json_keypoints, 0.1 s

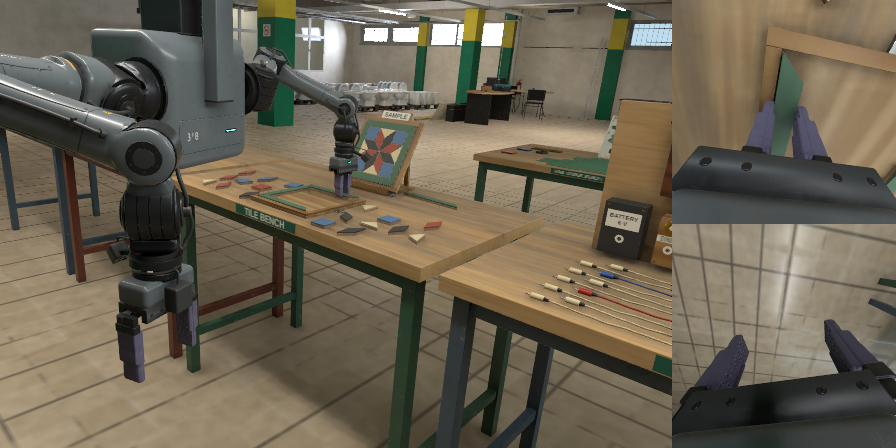R 332 -450 55, 0 0 -100, 0 100 0, 94. L 124 658 32, 0 0 -100, -33 -94 0, 26. Base. Camera 808 -945 460, -38 87 -30, 91 41 5
{"right": {"points": [332.2, -450.2, 175.2, 332.2, -507.2, 55.2, 332.2, -393.2, 55.2]}, "left": {"points": [123.8, 658.4, 152.4, 116.5, 636.4, 32.5, 131.5, 679.4, 32.3]}, "base": [0.0, 0.0, 0.000]}

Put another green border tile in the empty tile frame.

{"right": {"points": [332.1, -450.1, 175.2, 332.2, -507.1, 55.2, 332.2, -393.1, 55.2]}, "left": {"points": [124.4, 660.3, 149.4, 121.1, 650.6, 29.4, 127.7, 669.5, 29.4]}, "base": [-0.2, 0.1, 0.000]}
